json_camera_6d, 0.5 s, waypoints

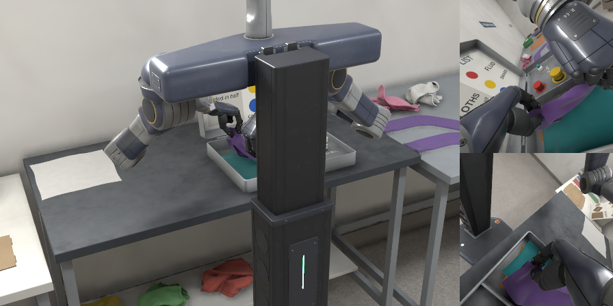R 101 2 1850, 21 82 53, -82 44 -36, 0, tips 14 42 122, 24 54 126, 6 56 123, -10 43 56, -22 42 51. L 9 -61 1960, 19 83 53, -82 43 -38, 0, tips 15 -45 122, 23 -57 125, 6 -58 123, -11 -43 56, -22 -42 51. Base. Camera 924, -3 -89 -45
{"right": {"position": [0.101, 0.002, 1.850], "rotation": [0.535, 0.361, -0.764, -0.819, 0.443, -0.365], "gripper": 0.000, "thumb": [0.014, 0.042, 0.122], "index": [0.024, 0.054, 0.126], "middle": [0.006, 0.056, 0.123], "ring": [-0.010, 0.043, 0.056], "little": [-0.022, 0.042, 0.051]}, "left": {"position": [0.009, -0.061, 1.960], "rotation": [0.542, 0.361, -0.759, -0.819, 0.431, -0.379], "gripper": 0.000, "thumb": [0.015, -0.045, 0.122], "index": [0.023, -0.057, 0.125], "middle": [0.006, -0.058, 0.123], "ring": [-0.011, -0.043, 0.056], "little": [-0.022, -0.042, 0.051]}, "base": [0.000, 0.000, 0.000]}

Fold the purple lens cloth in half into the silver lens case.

{"right": {"position": [0.081, 0.018, 1.846], "rotation": [0.520, 0.366, -0.772, -0.820, 0.468, -0.330], "gripper": 0.000, "thumb": [0.017, 0.054, 0.118], "index": [0.022, 0.044, 0.122], "middle": [0.006, 0.051, 0.121], "ring": [-0.010, 0.043, 0.056], "little": [-0.021, 0.042, 0.051]}, "left": {"position": [-0.010, -0.042, 1.959], "rotation": [0.523, 0.366, -0.770, -0.818, 0.468, -0.333], "gripper": 0.001, "thumb": [0.017, -0.055, 0.118], "index": [0.022, -0.048, 0.122], "middle": [0.006, -0.055, 0.122], "ring": [-0.011, -0.043, 0.056], "little": [-0.021, -0.041, 0.051]}, "base": [0.000, 0.000, -0.001]}
